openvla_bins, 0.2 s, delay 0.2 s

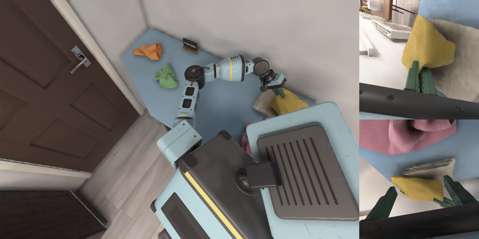R 450 24 799, 43 -14 89, -80 -51 31, 90. L 525 -123 875, 70 63 33, -41 -2 91, 4. Base. Camera 1746, -10 -38 -92

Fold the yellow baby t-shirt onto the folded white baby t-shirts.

128 128 128 128 128 128 208 124 127 134 124 134 126 13 128 128 128
